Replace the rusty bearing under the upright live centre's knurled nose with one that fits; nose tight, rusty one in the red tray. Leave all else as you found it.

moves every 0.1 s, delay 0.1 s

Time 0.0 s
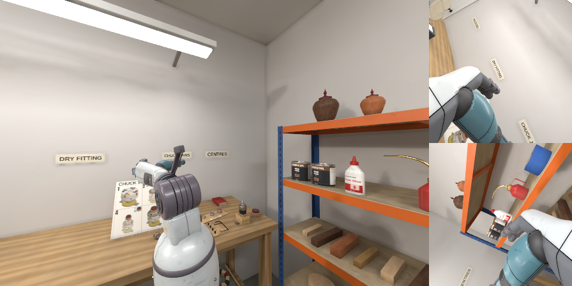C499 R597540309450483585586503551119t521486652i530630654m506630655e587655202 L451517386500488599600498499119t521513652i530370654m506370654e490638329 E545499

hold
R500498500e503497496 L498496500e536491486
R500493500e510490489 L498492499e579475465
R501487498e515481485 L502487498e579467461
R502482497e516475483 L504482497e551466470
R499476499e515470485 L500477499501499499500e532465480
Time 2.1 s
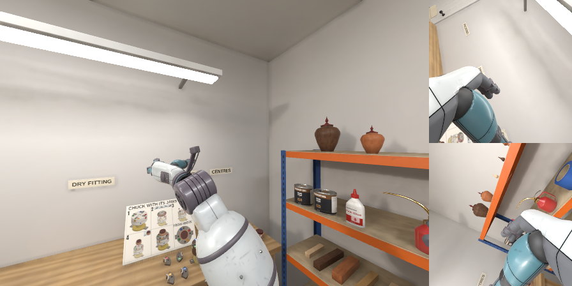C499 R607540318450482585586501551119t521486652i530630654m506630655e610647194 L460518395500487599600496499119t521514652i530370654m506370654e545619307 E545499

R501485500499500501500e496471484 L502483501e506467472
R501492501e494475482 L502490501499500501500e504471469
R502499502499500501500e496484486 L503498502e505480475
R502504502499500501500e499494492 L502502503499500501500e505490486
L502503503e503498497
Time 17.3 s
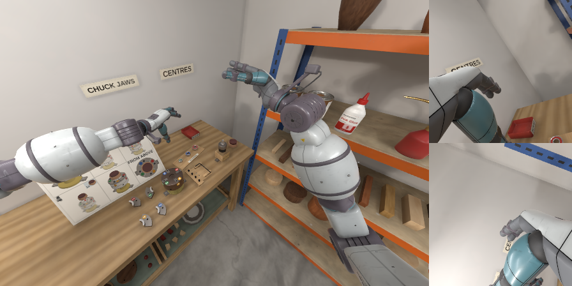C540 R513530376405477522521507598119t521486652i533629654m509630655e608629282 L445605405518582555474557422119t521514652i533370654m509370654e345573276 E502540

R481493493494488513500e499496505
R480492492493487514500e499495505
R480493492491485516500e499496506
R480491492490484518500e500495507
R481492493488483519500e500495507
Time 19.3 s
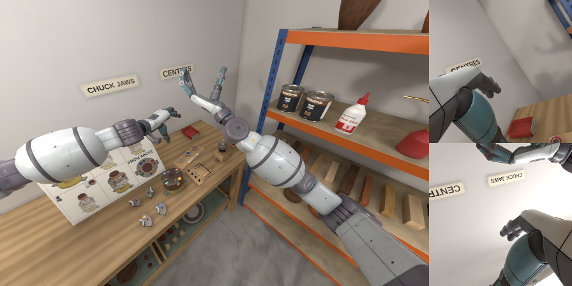C540 R490539397503428570400504508119t521486652i533629654m509630655e604617299 L445605404518582555474557422119t521514652i533370654m509370654e345573276 E502540

R498579533459499524500e502485511
R501587527458503523500e501486511
R504592520458506522500e501485511
R507597512459510520500e500485512
R507593506460514521500e495485515
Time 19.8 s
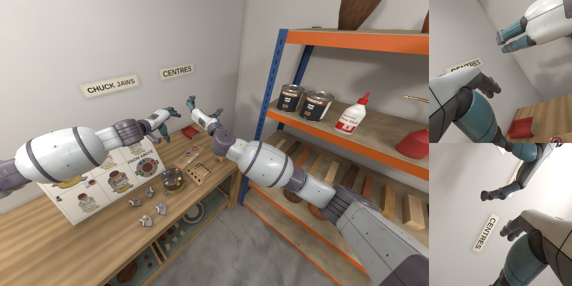C540 R491584414521497598407469519119t521486652i533629654m509630655e604611304 L445605405518582555474557422119t521514652i533370654m509370654e345573276 E502540

R500574503464518523500e483483522
R491550502470521524500e473480527
R488531500475522525500e471477528
R492521499478522525500e479474525
R498515498480521525500e487472521
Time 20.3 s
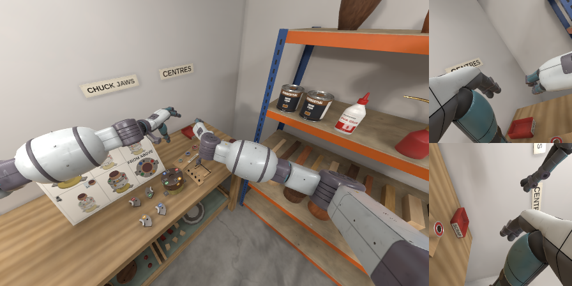C540 R491621415535561571436460566119t521486652i533629654m509630655e595603314 L445605405518582555474557422119t521514652i533370654m509370654e345573276 E502540

R502510497482521524500e492471519
R504506496484522522500e493471517
R505505495486523520500e493472515
R505502495487523518500e494471514
R507500495488524516500e494471513
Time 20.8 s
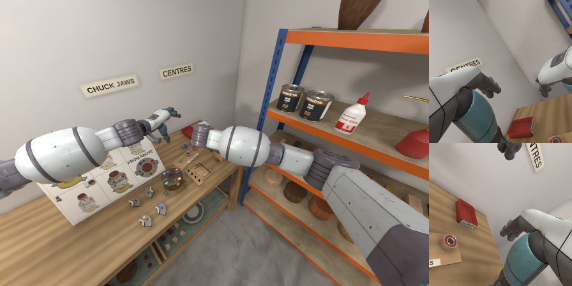C540 R491628412524590536484467593119t521486652i533629654m509630655e590589323 L445605405518582555474557422119t521514652i533370654m509370654e344573276 E502540

R508499494490524514500e494473512
R509496494491524512500e494473511
R510495493492524510500e494474510
R510493493493524509500e494474509
R509492493495523507500e494475508
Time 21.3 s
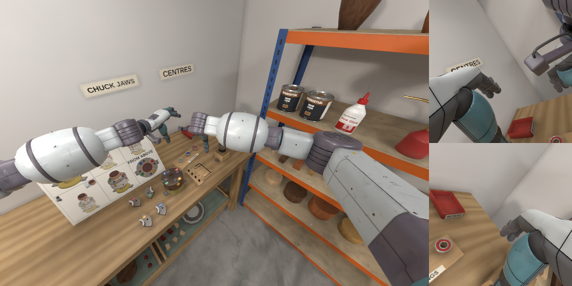C540 R495628408510599512531485594119t521486652i533629654m509630655e588575329 L445605405518582555474557422119t521514652i533370654m509370654e345573276 E502540

R510490494496522505500e494476507
R510491494496520504500e494479506
R510490494496519504500e495480505
R510490494497518503500e495481505
R509490494498517502500e495482504
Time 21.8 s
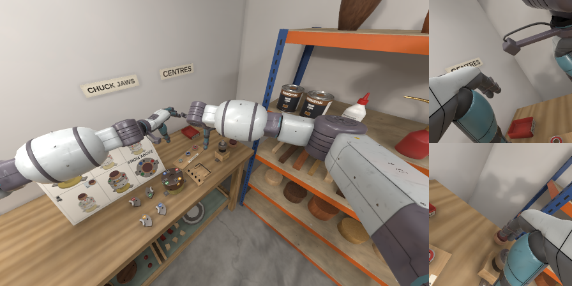C540 R500624404502600503565496576119t521486652i533629654m509630655e585564332 L445605405518582555474557422119t521514652i533370654m509370654e345573276 E502540

R508490495499515501500e495484504
R507491495499513500500e496485503
R507492495499512500500e496488503
R506492496499511500500e496489502
R505493497499509500500e497490502
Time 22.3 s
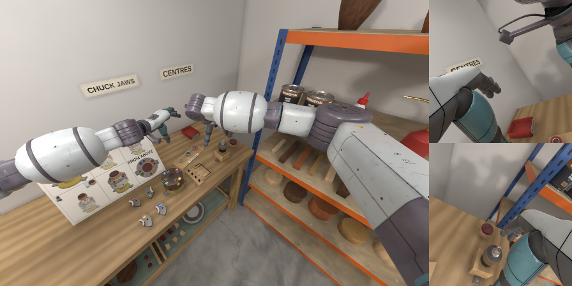C540 R505619401500600501583500556119t521486652i533629654m509630655e584556334 L445605405518582555474557422119t521514652i533370654m509370654e345573276 E502540

R504495497499506500500e497492501
R503497498499505500500e498496501
R502496499
R501499499500502499500
hold
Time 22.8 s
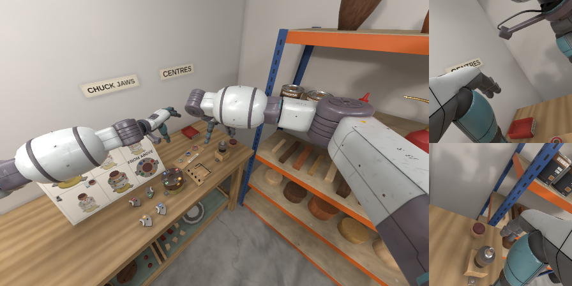C540 R507616400499600500589501546119t521486652i533629654m509630655e583553334 L445605405518582555474557422119t521514652i533370654m509370654e345573276 E502540

R500499501500500500500
hold
hold
R502503503500504500500t500502501i501495501m500497500e497497501 Lt500498501i501506501m500503500
R504507506500508500500t500506501i501491501m500494500e493495502 Lt500494501i501509501m500506500
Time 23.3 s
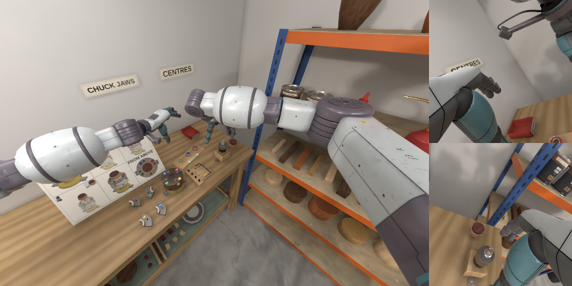C540 R507616400500600500589500545119t521486652i533629654m509630655e583553334 L445605405518582555474557422119t521514652i533370654m509370654e345573276 E502540

R506511509500513500500t500509501i500489500m500491500e489493503 Lt500491501i500510500m500509500
R508513512500515500500t500511501i500490500m500490500e485492504 Lt500489501i500510500m500510500
R508515512500517500500t500511501i500490500m500489500e483493504 Lt500489501i500510500m500511500
R508516511500518499500i500490500m500489500e481494504 Li500510500m500511500
R505517507500518499500i500490500m500490500e480497504 Li500510500m500511500
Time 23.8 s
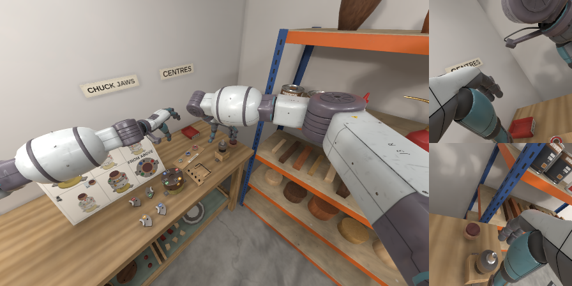C540 R510621404500600500596500527100t522496653i534615655m509619654e577550336 L445605405518582555474557422100t522503653i534385655m509381654e345573276 E502540

R503518505500517500500t500501498i500490500m500490500e482505503 Lt500499498i500510500m500510500
R501519503500517500500t500505499i500495500m500490500e484512502 Lt500495499i500511500m500510500
R502519501500516500500t500508500i500495500m500495500e485516501 Lt500492499i500511500m500510500
R500516500500512499500t500510500m500495500 Lt500490500i500505500m500511500
R500510500500508500500t500510500 Lt500490500i500505500m500505500
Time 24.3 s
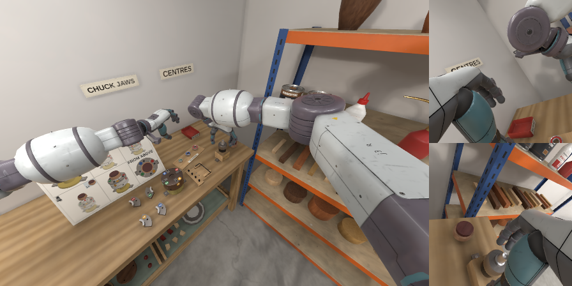C540 R512630407500600500600500496075t522506653i534601655m509602655e568553337 L445605404518582555474557422073t522494653i534402655m509398654e345573276 E502540

R500506499500504500500t500508500i500495500m500494499 Lt500489500m500505500
Rt500499500i500499500m501499500 Lt500489500
Rt499500500i500501500 Lt500492499i500505499m500506499
Rt500501500 Lt500501500i501500500m501501500
Rt500501500i500498500m500498500 Lt499500500i500499500
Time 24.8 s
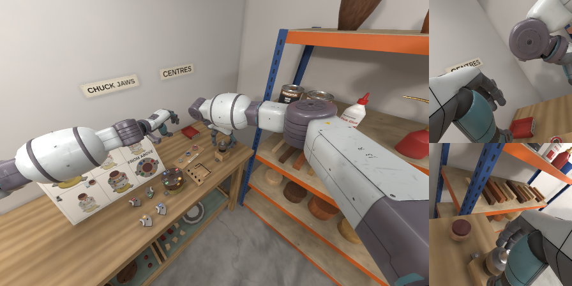C540 R512634407500600500599500486062t521515654i534597655m509598654e566556337 L445605405518582555474557422046t522476653i534410654m509409654e345573276 E502540

R500499501t500504500i500493500m500494500 Lt500499500
Rt500507500i500490500m500491500 Lm500499500
R501498501t500510500i500489500m500490500
Rt500511500i500495500m500495500
Rt500499500i500499500m500499500
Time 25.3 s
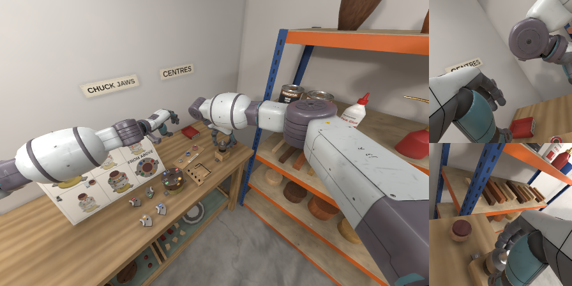C540 R512634407500600500599500486046t521523654i534589655m509590655e566555337 L445605405518582555474557422047t522476653i534409654m509409654e345573276 E502540

Rt501514497i499493498m499493497
Rt502529492i498485496m499485495
Rt504540487i498479494m499480492
Rm499481493
R500499500500496500500t504540487i497477494m499478493
R500499501500477500500
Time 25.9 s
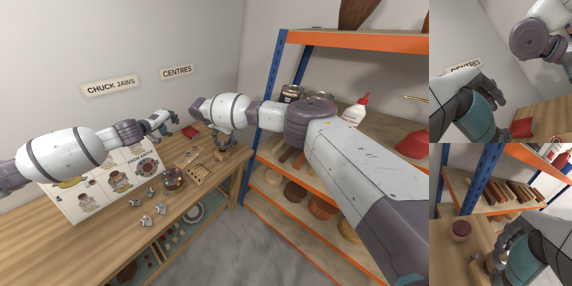C540 R512634407500600500599500486040t522527653i534587655m509588654e566555337 L445605405518582555474557422046t522476653i534409654m509409654e345573276 E502540

R500499501500456501500t503539487e535480497
R500499501501444501500t501536489i498478494m500480493
R501499501501441501500t500534490i498479495m500482494e551475490
R500499501500441501500t500532491i498481495m500484494
R500499501500441501500t501530492i498483496m500485495e554482483
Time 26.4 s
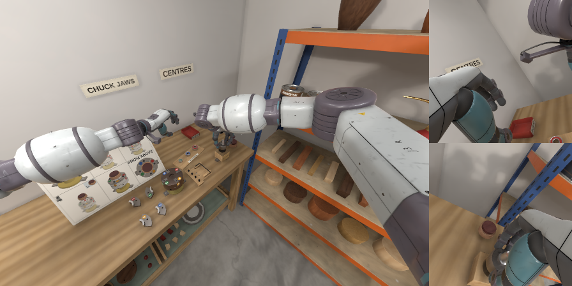C540 R512634407501600500584500554040t522526653i534586655m508587655e582547335 L445605405518582555474557422046t522476653i534409654m509409654e344573276 E502540

R501499501500441502500t502528493i498485496m500486495e555486480
R501499500500442502500t502527493i498486496
R501499500500445502500t502526494i498487497m500487496e544493479
R501499501500449502500e532488483
R501499501500457502500t502529492i498485496m500486495e520483489
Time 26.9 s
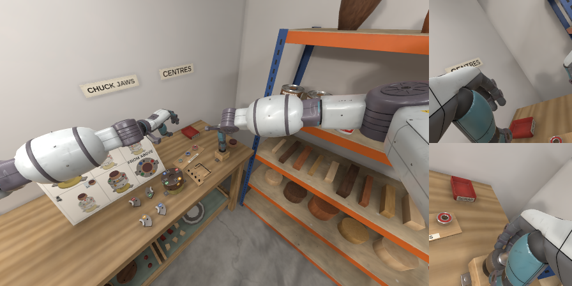C540 R512634407502600500489501599041t522525653i534586655m509587655e606541326 L445605405518582555474557422046t522476653i534409654m509409654e344573276 E502540

R501499501500466502500t501531492
R501499501500472502500
R502499501499475501500t501532491i498484496m500485495e503495497
R502499502499476501500t502533491
R501499502500476501500e501506499
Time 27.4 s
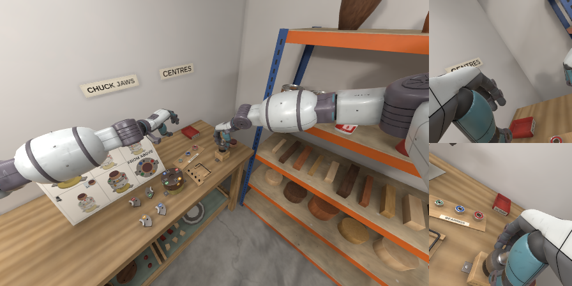C540 R512634407501600500437501578041t522525653i534586655m509587655e612535322 L445605405518582555474557422046t522476653i534409654m509409654e345573276 E502540

R501499502500475501500e503515500
R501499502499475500500t501532491
R501499502499476500500
R501499502499474501500
R502499502499469501500e490532504
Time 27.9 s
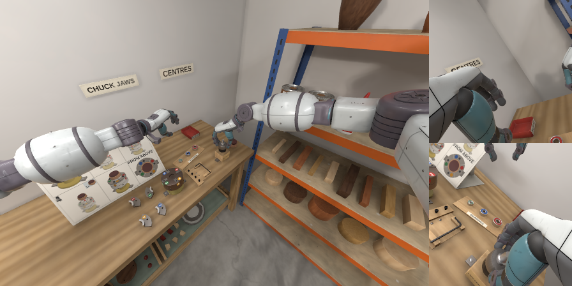C540 R512633406501600500410501543041t522525653i534586655m509587655e613544322 L445604404518582555474557422046t522476653i534409654m509409654e345573276 E502540

R501499502499464501500
R501499502500461500500t500530492e470523513
R501498502500455500500
R501498502499449500500e444512522
R501498502499445500500
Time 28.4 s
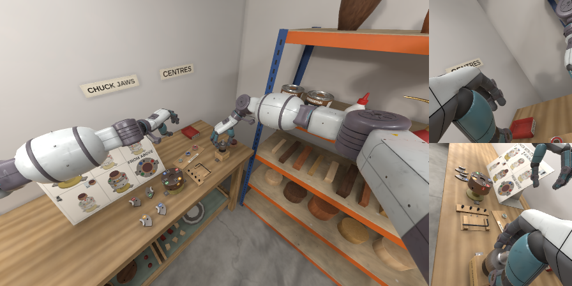C540 R512634407500600501401500484041t523526653i534587655m509587655e602558327 L445604405518582555474558422046t522476653i534409654m509409654e345573276 E502540

R500497502499443499500e422499523
R500497502500442499500t499529492
R500497502500442498500
R499496501500442498500e426491508
R499496501500445498500e441488504
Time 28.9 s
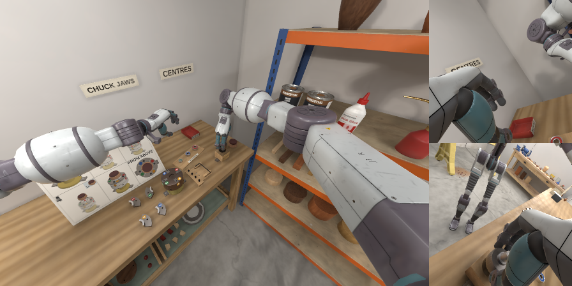C540 R512633407498600501460500408041t522526653i534587655m510588655e567560336 L445604404518582555474557422046t522476653i534409654m509409654e345573276 E502540

R499495501500464498500e466491502
Re486495501
Rt501528493m499484494
hold
Rt501521495i498487497m499488496
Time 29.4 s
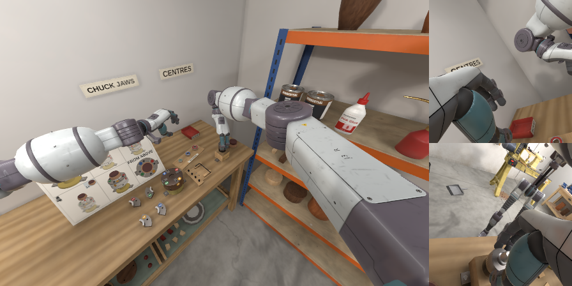C540 R512633407500600500512500401041t521526653i534587655m509588655e552557337 L445605405518582555474557422046t522476653i534409654m509409654e345573276 E502540

R499496501500500500500t500507499i499496499m500496499
Rt500499500i500501500m501500500
Rm501500500
Rt500499500m500500499
R499498500t500499500i500500499
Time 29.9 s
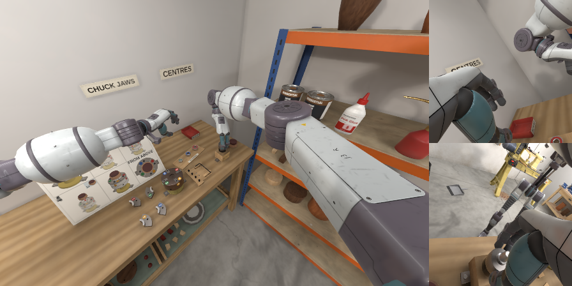C540 R512633407500600500512500401045t521525653i534590655m510590656e552557338 L445605405518582555474557422046t522476653i534409654m509409654e345573276 E502540

Rt500497500i500502500m500502500
Rt500496500i499506500m500504500
Rt500498500m500504499
Rt500501500i499502499m500501499
R500500500500504500500i500499499
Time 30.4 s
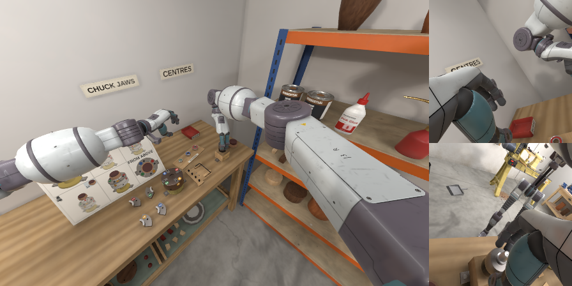C540 R512632407500600500512500401053t521521653i534595655m510595655e551557338 L445605405518582555474557422046t522476653i534409654m509409654e345573276 E502540

R501500500500523500500
R502500500500544499500i500499500
R503500501500556500500e560505496
R503500500500559501500
R503499500500559501500e581501485
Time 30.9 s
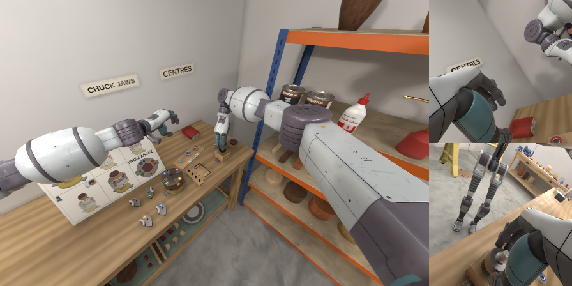C540 R512633407501600500453501412050t521523653i533593654m510594654e564559337 L445605404518582554474557422046t522476653i534409654m509409654e345573276 E502540

R501499499500559501500
R500497500500557502500e575495477
R500499500501555502500
R500499500501548502500e554485478
R500499499501542503500e539475483
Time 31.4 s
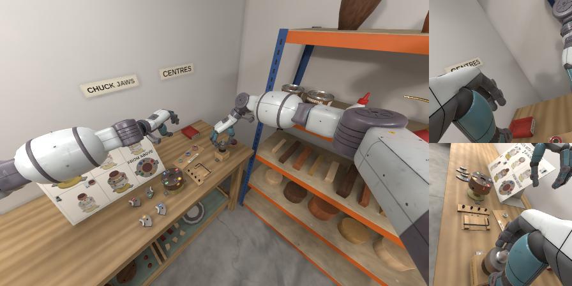C540 R512633407502600499400502492050t521523653i533593654m510594654e600557328 L445605404518582555474557422046t522476653i534409654m509409654e344573276 E502540

R500499500501538502500
R500499500501533501500e517466492
R499501499501527501500
R500501500501524501500
R500499500501523500500
